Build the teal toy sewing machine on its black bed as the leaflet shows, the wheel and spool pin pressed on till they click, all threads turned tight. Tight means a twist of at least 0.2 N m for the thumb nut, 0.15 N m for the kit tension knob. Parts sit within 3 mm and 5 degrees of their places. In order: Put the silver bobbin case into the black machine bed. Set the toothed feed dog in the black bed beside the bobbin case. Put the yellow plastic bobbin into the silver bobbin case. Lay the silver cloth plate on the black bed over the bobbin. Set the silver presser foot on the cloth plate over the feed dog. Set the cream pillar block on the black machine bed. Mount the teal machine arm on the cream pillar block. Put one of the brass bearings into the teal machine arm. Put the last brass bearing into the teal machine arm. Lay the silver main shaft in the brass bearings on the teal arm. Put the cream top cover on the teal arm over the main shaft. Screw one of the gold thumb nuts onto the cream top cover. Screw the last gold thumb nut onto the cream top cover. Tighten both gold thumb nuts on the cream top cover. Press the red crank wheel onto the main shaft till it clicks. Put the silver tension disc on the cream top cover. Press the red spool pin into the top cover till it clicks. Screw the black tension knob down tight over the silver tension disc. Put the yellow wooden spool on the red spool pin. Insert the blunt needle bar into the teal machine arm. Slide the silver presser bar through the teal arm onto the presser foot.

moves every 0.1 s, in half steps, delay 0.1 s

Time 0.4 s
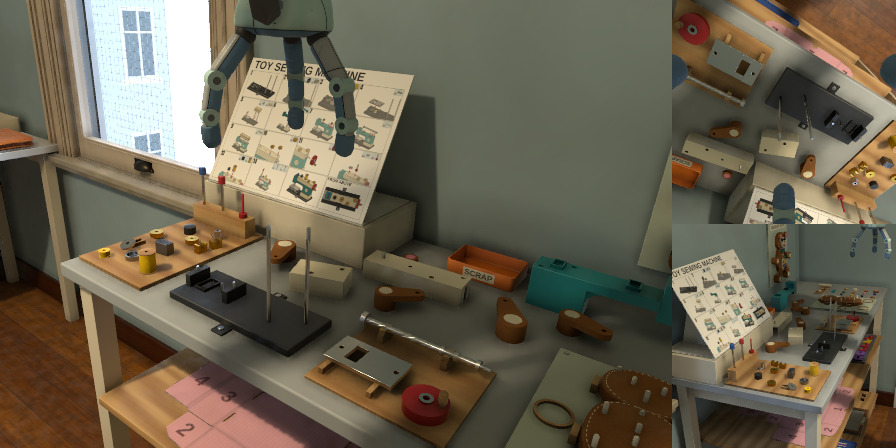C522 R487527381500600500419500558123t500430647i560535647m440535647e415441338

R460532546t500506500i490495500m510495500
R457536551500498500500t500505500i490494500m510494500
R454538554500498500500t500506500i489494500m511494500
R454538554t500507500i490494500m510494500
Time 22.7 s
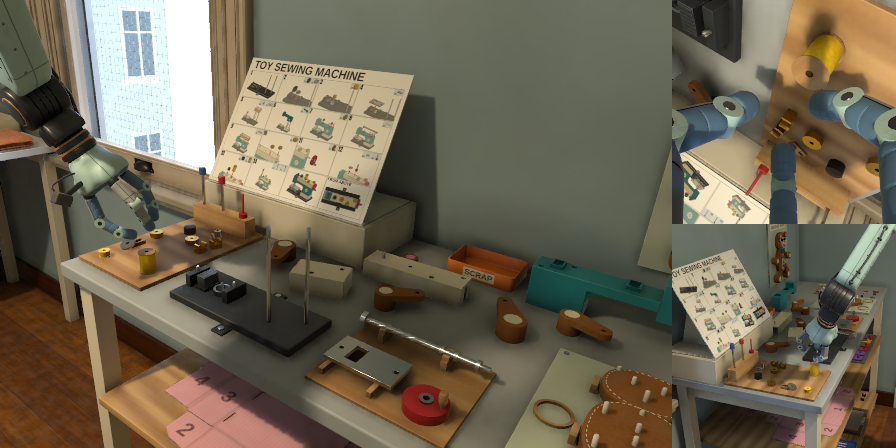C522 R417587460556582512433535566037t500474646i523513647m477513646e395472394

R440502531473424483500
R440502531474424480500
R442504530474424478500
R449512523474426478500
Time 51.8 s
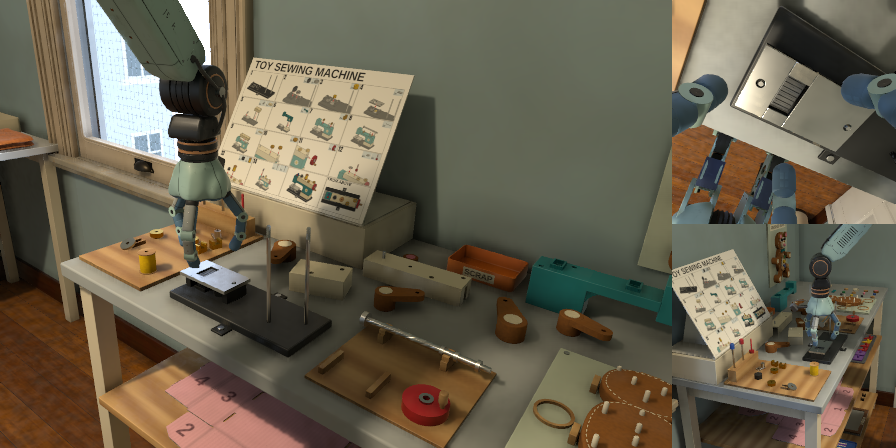C522 R450589443501600500581500441079t500453647i542524647m459524647e427467383

B508490500
B513485500
B517480499
B521475499
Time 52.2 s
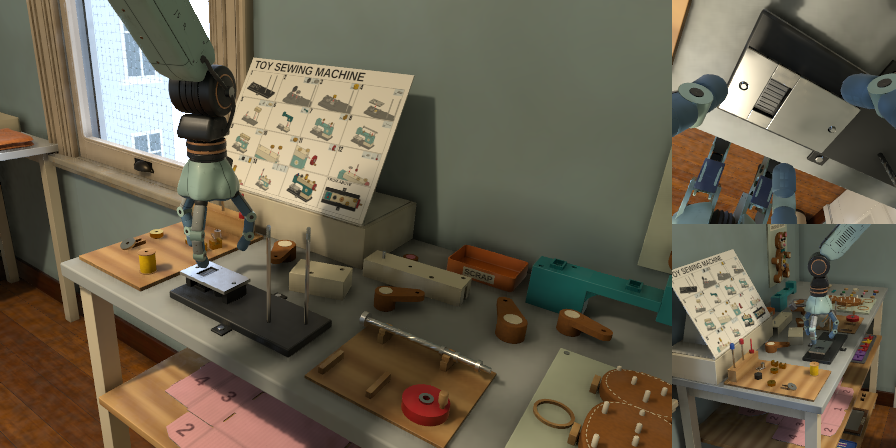C522 R456589443501600500581499441079t500453647i542524647m459524647e435467384

B524471499
B526469499
B529466499
B530465499
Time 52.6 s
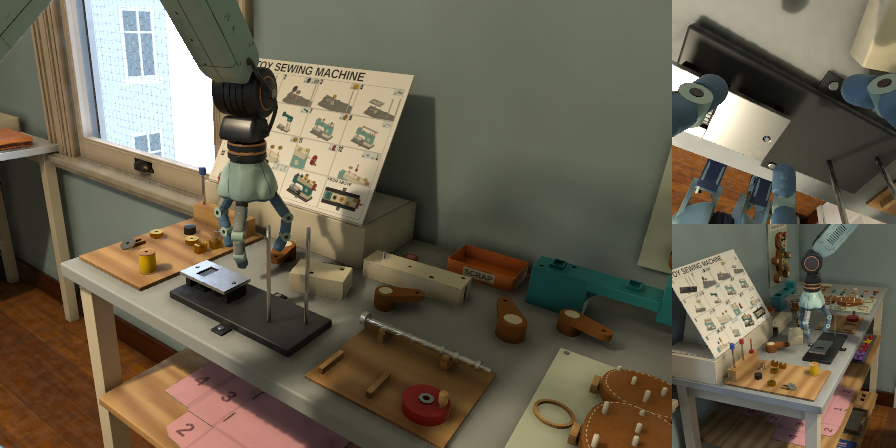C522 R473589444501600500581500441079t500453647i542524647m459524647e452467385

B532463499
B531463499
B530464499
B530465499
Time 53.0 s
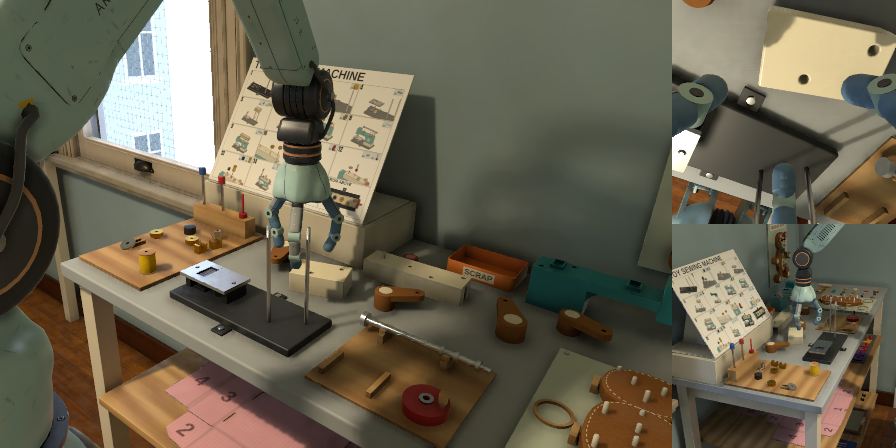C522 R495589446500600500580500441079t500453647i542524647m459524647e473467387

B528467500
B525470500
B523473499
B519478499
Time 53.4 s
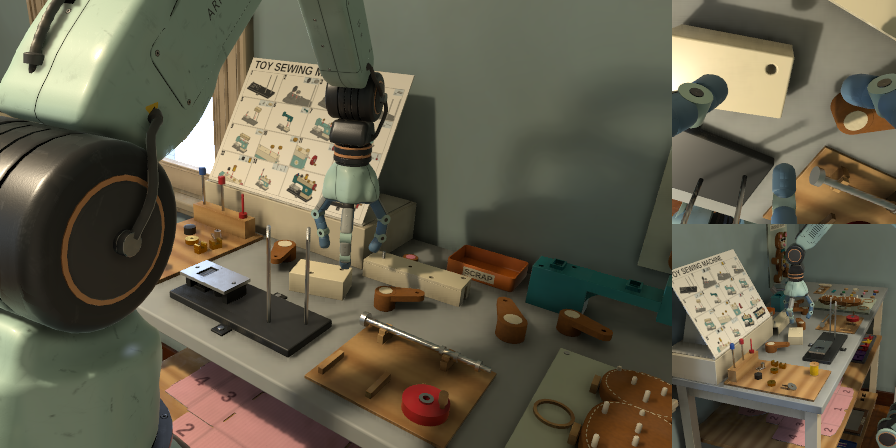C522 R513589448500600500580500441079t500453647i542524647m459524647e491467389

B515483500
B511487500
B507492500
hold
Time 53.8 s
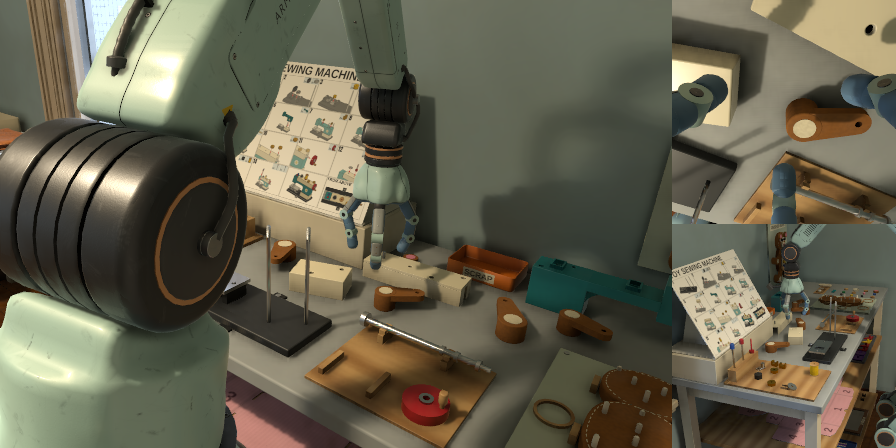C522 R523589448500600500580500440079t500453647i542524647m459524647e499467389

hold
R497496500t500501500i499499500m501499500
R500478500500498500500t500512500i490494500m510494500
R498456501500492500500
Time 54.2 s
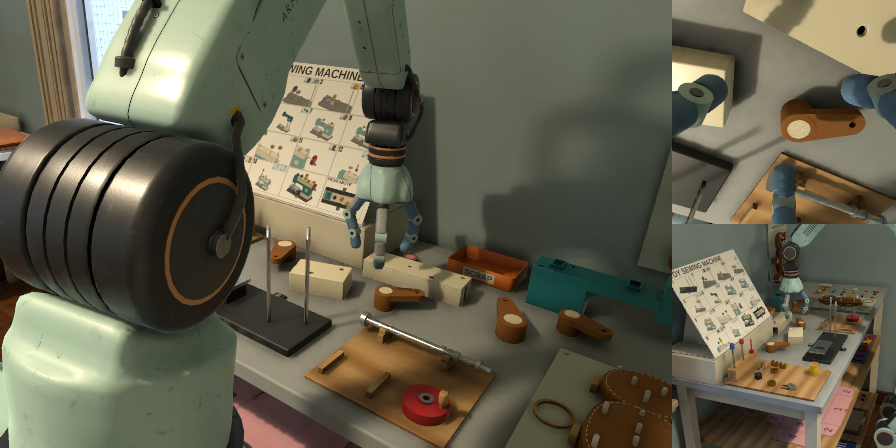C522 R523589448501600500580499441078t500453647i541524647m460523647e498466388

R481436511500472500500t500513500i489494500m510494500
R461430522498454501500t500513500i489494500m511494500
R439446536498448501500t500513500i489494500m511494500
R422470547498454501500i489493500m511494500
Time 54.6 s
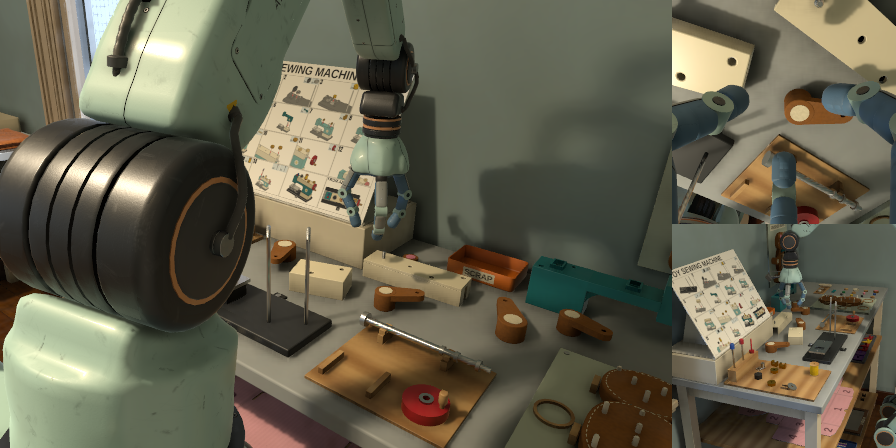C522 R517575452500600500592500462045t500471647i527516647m473516647e493461385

R413490552498458501500t500506500i495497500m505497500
R412500553500458500500i495497500m505497500
R413502552501460502500t500505498i495497498m504497498
R413502552500460503500t500502499i498499499m501499499
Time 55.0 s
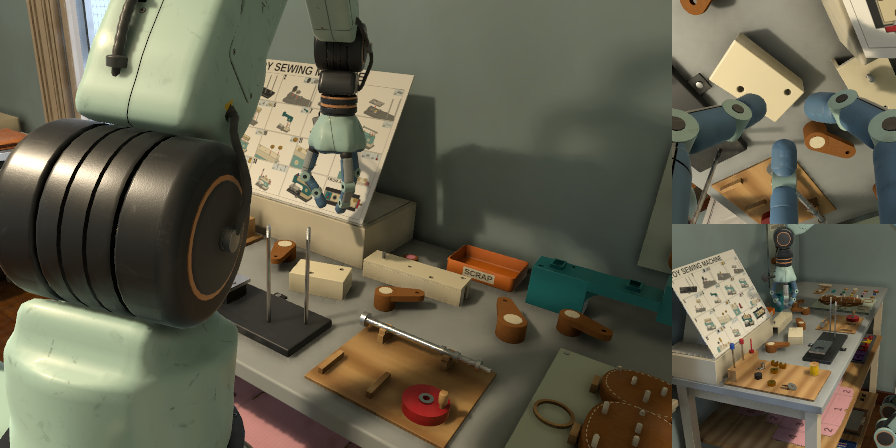C522 R498573463500600499600500494027t500479647i519511647m481511647e485464391

R413504552500460503500t500500499i499499500m501500500
R412504553501460502500t500499501m500500501
R412504553501460502500
R410504552500458500500
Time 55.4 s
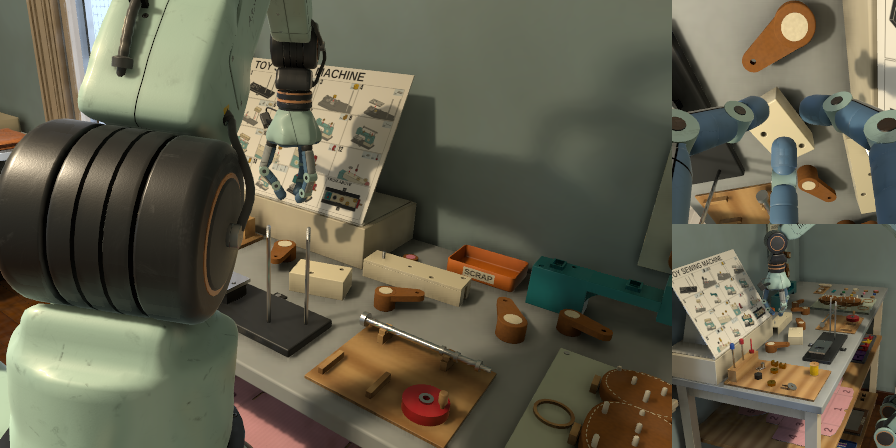C522 R479574474500600499597501524024t500480646i517510647m482510647e477471399

R413504552500460500500
R413504552501460502500
R412504553501460502500
R416510549501460502500
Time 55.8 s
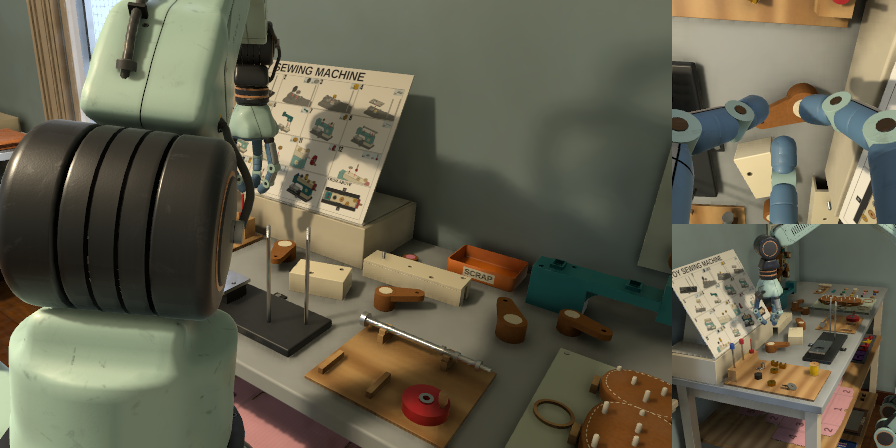C522 R460575486500600499585501553024t500480647i517510647m483510647e467481407

R424532546501454502500
R437556537501450502500
R460576523502460499500
R483586511502474499500
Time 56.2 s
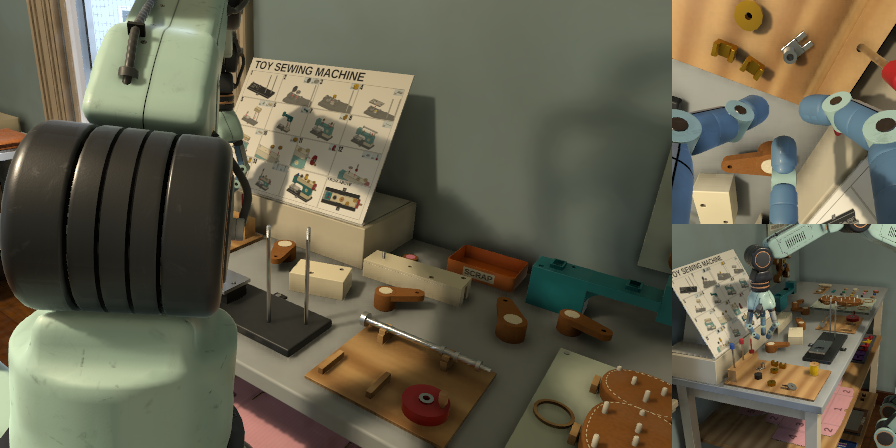C522 R444583494500600499562501578024t500480647i517510647m483510647e459496414

R497572503501486502500
R502554499
R502528499
hold
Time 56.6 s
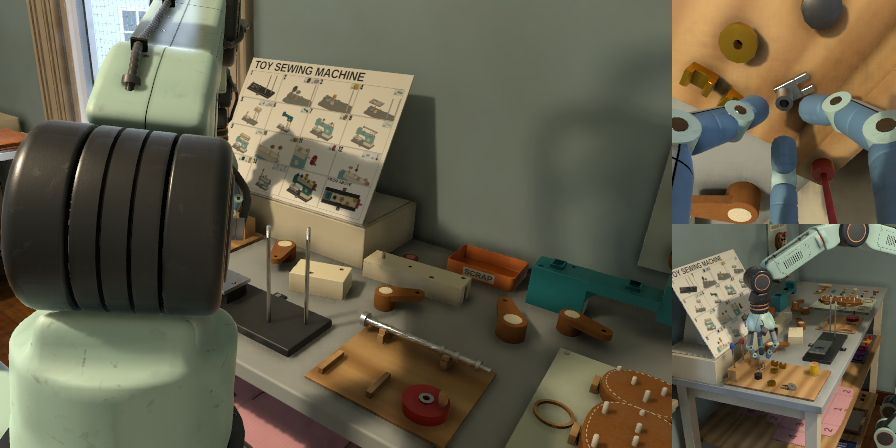C522 R443597495499600499555501584024t500480647i517510647m483510647e459503416

R500500500
hold
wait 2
R503514500500504500500
R503528500500508500500
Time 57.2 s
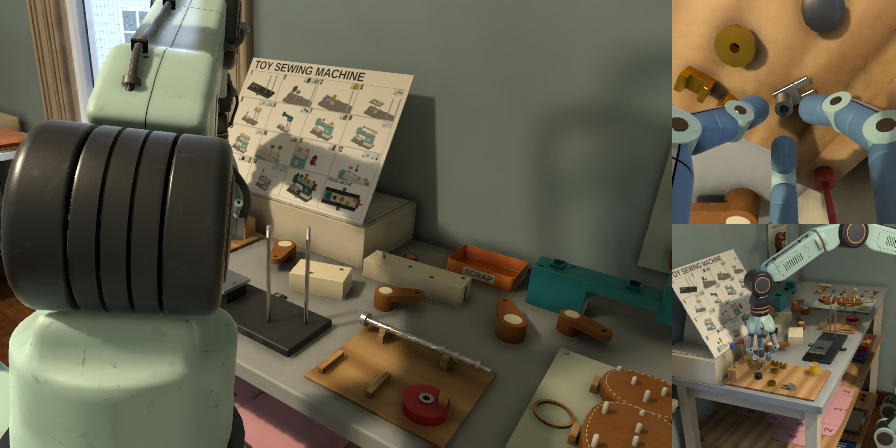C522 R443598495499600499556501583024t500480647i517510647m483510647e459503416

R503530500
R501524502
R500514500
hold
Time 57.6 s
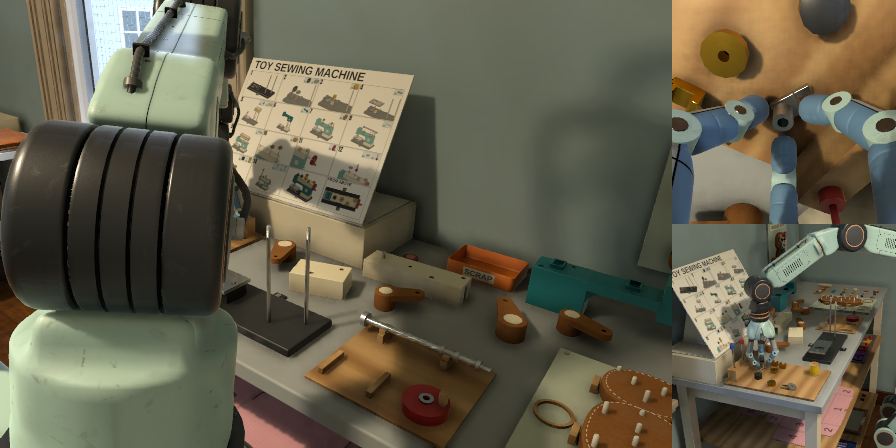C522 R444604495499600499558501581024t500480647i517510647m483510647e459506417

hold
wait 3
R503500500
hold
hold
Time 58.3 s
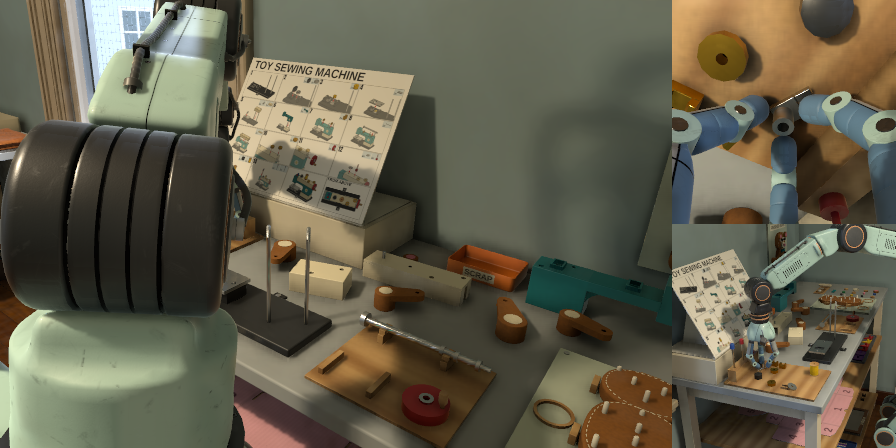C522 R444604495499600499558501581024t500480647i517510647m483510647e459506417

hold
Rt500506500i495498500m504498500
hold
Rt500506500i495497500m505497500
Rt500506500i495497500m505497500
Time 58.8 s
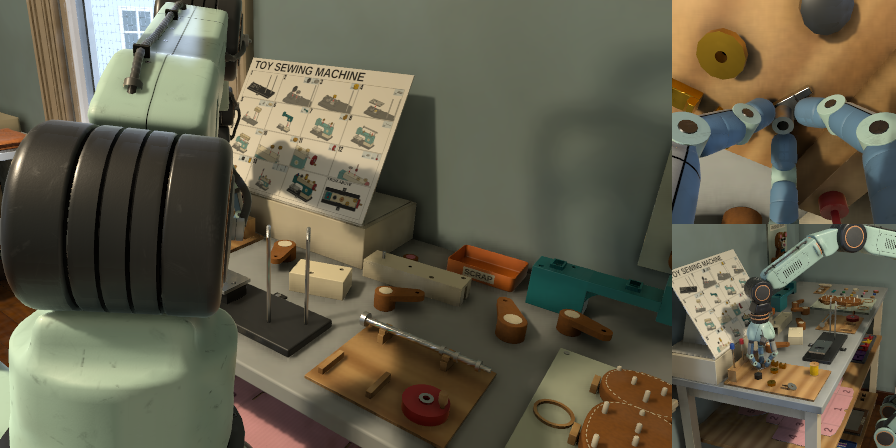C522 R444604495499600499558501581014t500486647i513508647m486508647e459506417

Rt500506500i495497500m505497500
Rt500502499i498499499m502499499
Rt500504497i494496496m506497496
Rt500506496i492495495m508495495
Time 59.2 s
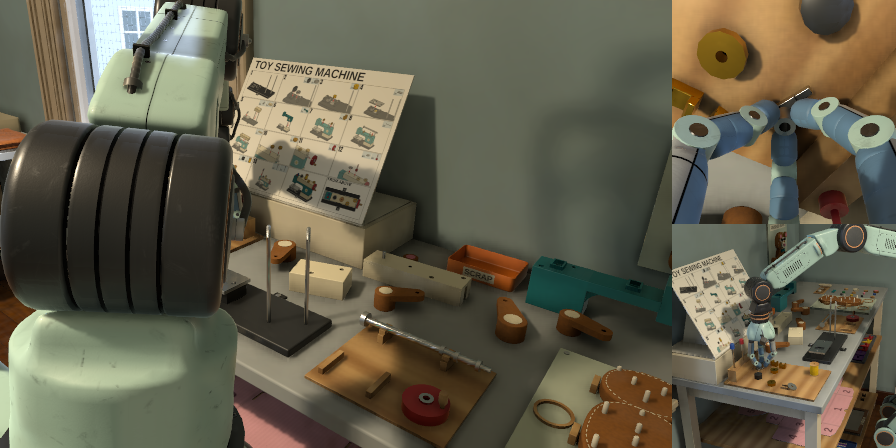C522 R444604495499600499558501581010t500488647i511507647m488507647e459506417

hold
Ri493496496m507496496
R500496500
R500488500
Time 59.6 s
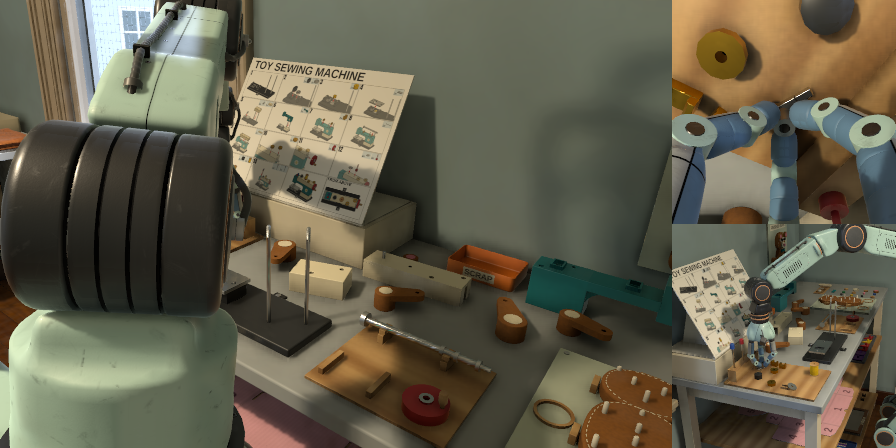C522 R444604495499600499558501581009t500488647i511507647m489507646e459506417

R500480500
R500474500
R500478500
hold
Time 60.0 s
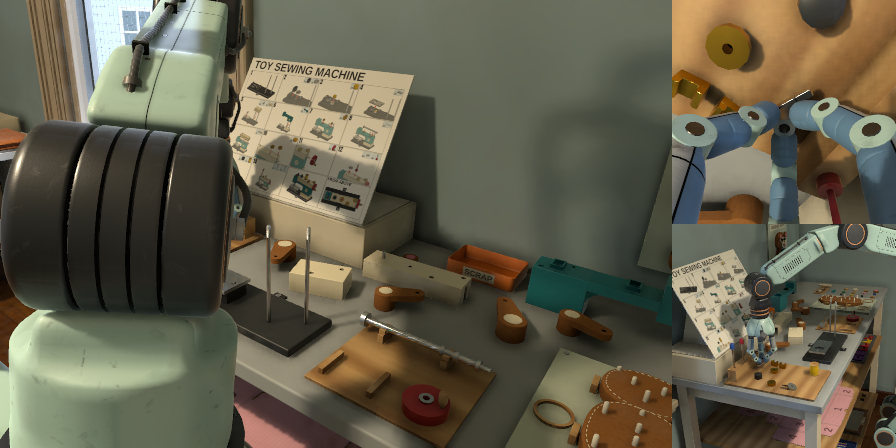C522 R444599495499600499558501581009t500488647i511507647m489507646e460503416

hold
hold
R500486494500482500500
R501472483500462500500
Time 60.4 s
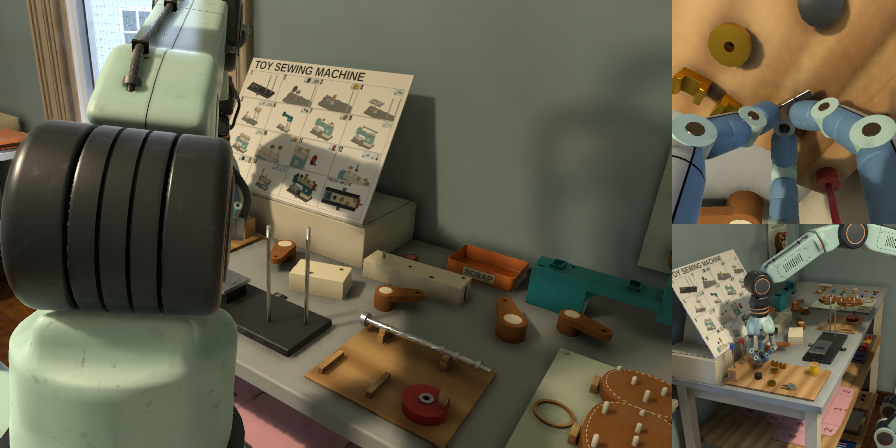C522 R444598495499600499554501584009t500488647i511507647m489507646e460502416

R507470455500438500500
R512478427499416498500
R514484410499404498500
R513488406498404501500
